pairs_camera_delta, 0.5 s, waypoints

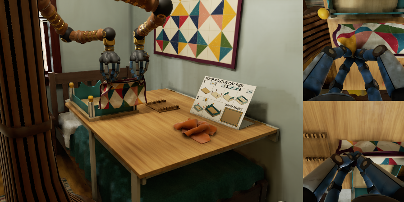R -82 -168 1779, -1 96 29, -97 -8 22, 7, tips 0 -4 179, 10 2 184, -1 22 178, -12 -2 176. L -263 -139 1669, -1 96 29, 23 -28 93, 8, tips 0 17 175, 18 1 178, 0 -11 178, -12 5 179. Base. Camera 645, 2 -96 -29

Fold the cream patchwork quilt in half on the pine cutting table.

R: position x=-2 y=+47 z=+16 rotation rx=+0.2 ry=+0.0 rz=+0.0 grip=-7 thumb thumb_x=+0 thumb_y=+25 thumb_z=-18 index index_x=-47 index_y=-3 index_z=-34 middle middle_x=+1 middle_y=-34 middle_z=-23 ring ring_x=+31 ring_y=+1 ring_z=-22 | L: position x=-3 y=+47 z=+15 rotation rx=+0.0 ry=-0.1 rz=+0.1 grip=-8 thumb thumb_x=+0 thumb_y=-17 thumb_z=-11 index index_x=-36 index_y=-1 index_z=-24 middle middle_x=+0 middle_y=+34 middle_z=-26 ring ring_x=+36 ring_y=-4 ring_z=-27 | base forward=+0 left=+0 turn_left=+0.0
